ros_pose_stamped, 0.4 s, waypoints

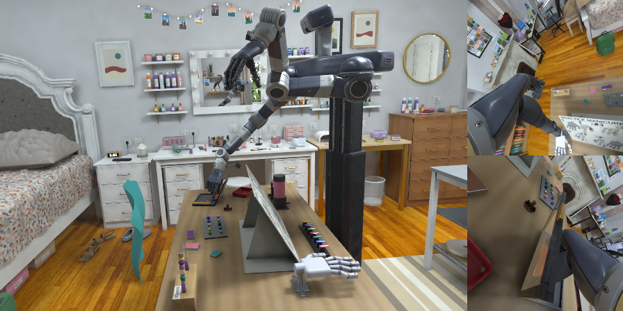R 421 -409 25, 18 -7 -98, 65 75 6, 65, tips 15 -8 124, 16 101 125, 7 44 73, -10 40 65, -22 40 58. L 569 167 602, 0 0 -100, -100 0 0, 96, tips 15 12 123, 21 -106 124, 4 -106 125, -13 -107 122, -28 -104 102. Base. Camera 1115 1052 595, -48 -85 -21, -87 50 -5
right_pose: {position: {x: 0.4208, y: -0.4085, z: 0.0250}, orientation: {x: 0.350, y: 0.932, z: -0.002, w: 0.096}}
right_gripper: {position: 0.0652}
right_thumb: {thumb_x: 0.0150, thumb_y: -0.0078, thumb_z: 0.1240}
right_index: {index_x: 0.0156, index_y: 0.1012, index_z: 0.1251}
right_middle: {middle_x: 0.0067, middle_y: 0.0437, middle_z: 0.0734}
right_ring: {ring_x: -0.0099, ring_y: 0.0404, ring_z: 0.0646}
right_little: {little_x: -0.0217, little_y: 0.0396, little_z: 0.0579}
left_pose: {position: {x: 0.5689, y: 0.1670, z: 0.6019}, orientation: {x: -0.707, y: 0.707, z: 0.002, w: 0.000}}
left_gripper: {position: 0.0960}
left_thumb: {thumb_x: 0.0151, thumb_y: 0.0120, thumb_z: 0.1231}
left_index: {index_x: 0.0211, index_y: -0.1057, index_z: 0.1242}
left_middle: {middle_x: 0.0040, middle_y: -0.1062, middle_z: 0.1253}
left_ring: {ring_x: -0.0125, ring_y: -0.1069, ring_z: 0.1215}
left_little: {little_x: -0.0281, little_y: -0.1044, little_z: 0.1022}
base: {forward: 0.0000, left: 0.0000, turn_left: 0.000}

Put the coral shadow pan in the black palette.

right_pose: {position: {x: 0.4184, y: -0.4107, z: 0.0387}, orientation: {x: 0.350, y: 0.933, z: -0.008, w: 0.084}}
right_gripper: {position: 0.0647}
right_thumb: {thumb_x: 0.0150, thumb_y: -0.0074, thumb_z: 0.1240}
right_index: {index_x: 0.0146, index_y: 0.1012, index_z: 0.1251}
right_middle: {middle_x: 0.0067, middle_y: 0.0437, middle_z: 0.0735}
right_ring: {ring_x: -0.0099, ring_y: 0.0404, ring_z: 0.0654}
right_little: {little_x: -0.0207, little_y: 0.0396, little_z: 0.0594}
left_pose: {position: {x: 0.5689, y: 0.1671, z: 0.6019}, orientation: {x: -0.707, y: 0.707, z: 0.002, w: 0.000}}
base: {forward: -0.0001, left: 0.0001, turn_left: 0.000}
